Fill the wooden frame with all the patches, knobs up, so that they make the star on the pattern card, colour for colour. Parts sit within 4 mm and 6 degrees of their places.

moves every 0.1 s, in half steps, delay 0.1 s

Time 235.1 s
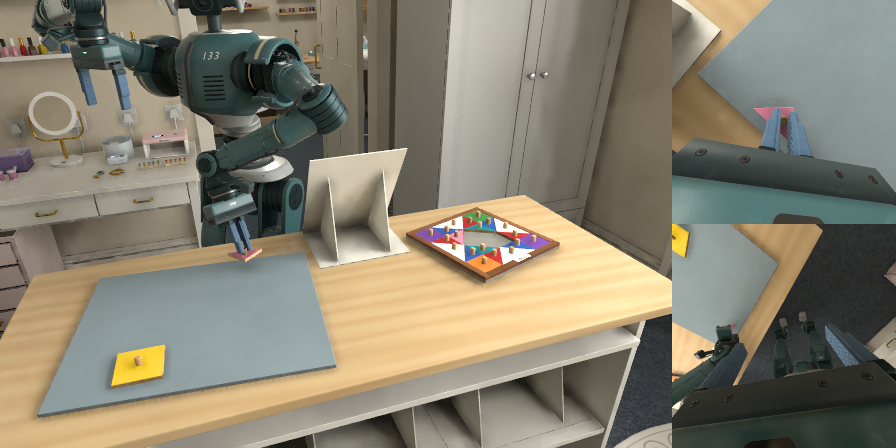C527 R371554512501600500414501550110e322512568 L442638491529591470428500430011e493556494

L524452434500470500500
L545448430500464500500
L570454439500462500500
L588460453499462498500
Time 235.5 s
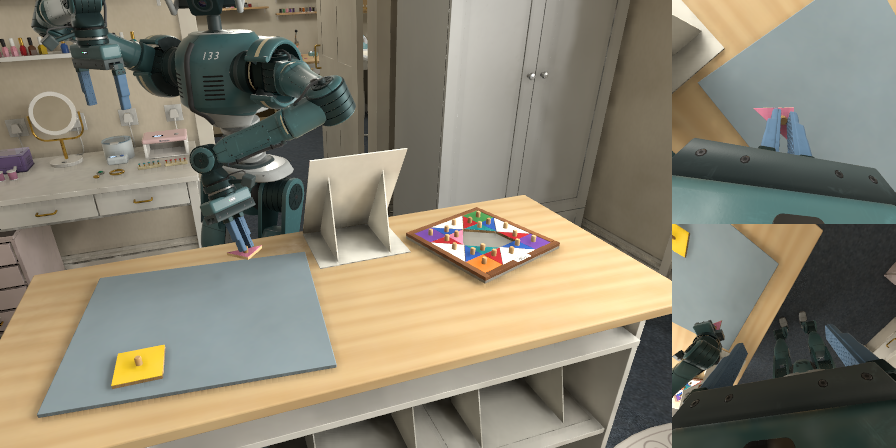C527 R371554512501600500414501550110e322512568 L446630481534591475440500420011e498552496

L603470468499464498500
L610474478500468500500
L613482487500472500500
L615484493499472498500
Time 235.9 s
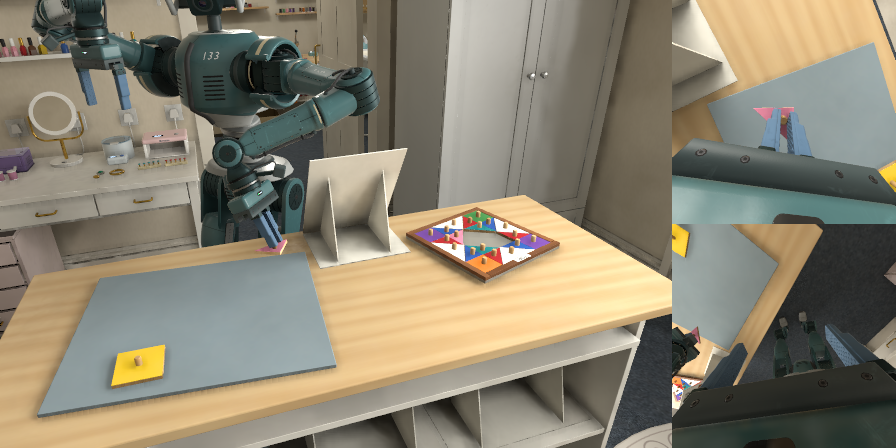C527 R371554512501600500414501550110e322512568 L467622472539591486466500406011e513550506

L616488499499474498500
L615490504499476498500
L615492511500478500500
L613494514500478500500
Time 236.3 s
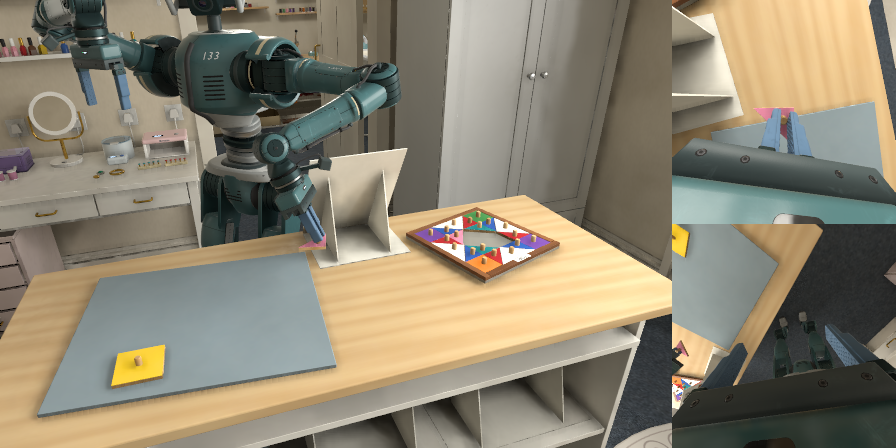C527 R371554512501600500414501550110e322512568 L492619471541591494484500401011e526550520

L611494515499480498500e538510570
Re502504499 L612494517499480498500e533514569
L614496521500480500500e527512567
L615496522500480500500e523504562
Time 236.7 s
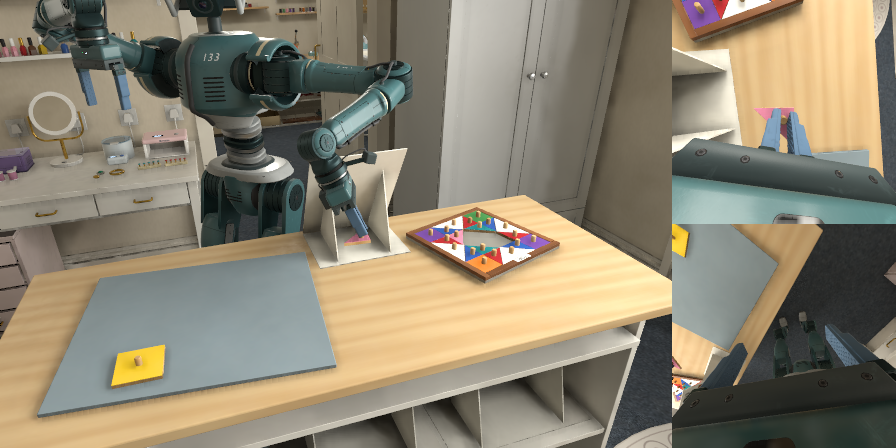C527 R371554512501600500414501550110e322512568 L515618475542591500499500400011e534552535

L612496526499482498500e517506556
L611496529499484498500e515508555
L609496529499484498500
L611498533500484500500
